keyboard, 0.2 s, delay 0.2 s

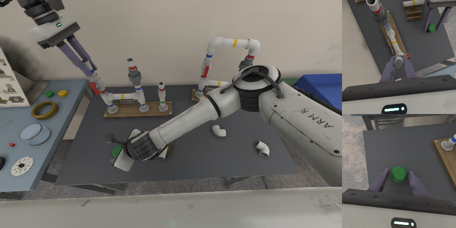R -220 531 183, -58 79 20, 32 -1 95, 65. L -316 304 431, 25 97 -5, -21 1 -98, 25. Base. Head -2 54. Camera 572, 0 81 58, 100 0 0

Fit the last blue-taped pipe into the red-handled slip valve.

L> d1 r1 x25
